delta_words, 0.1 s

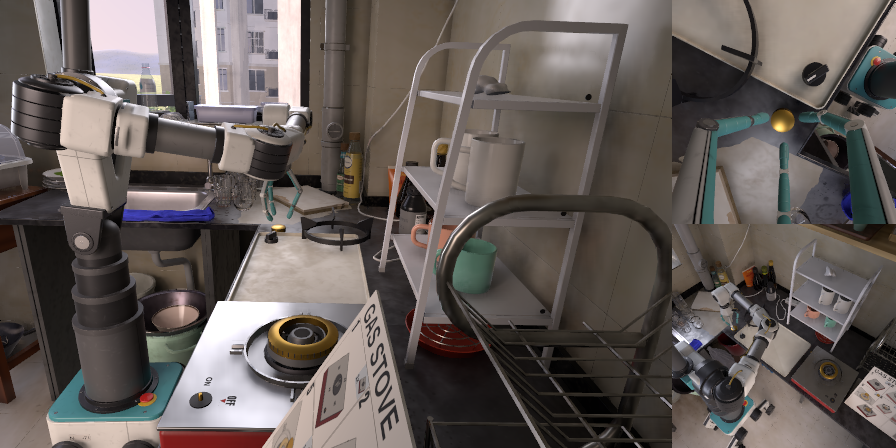R -165 410 1265, 0 100 0, -100 0 3, 53, tips 0 -33 199, 28 16 200, -28 16 199. Base. Camera 465, 1 32 95, 100 -3 0

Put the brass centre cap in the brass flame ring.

R right 1 down 13 away 2 open 1t500500500i500500500m500500500 B500500500
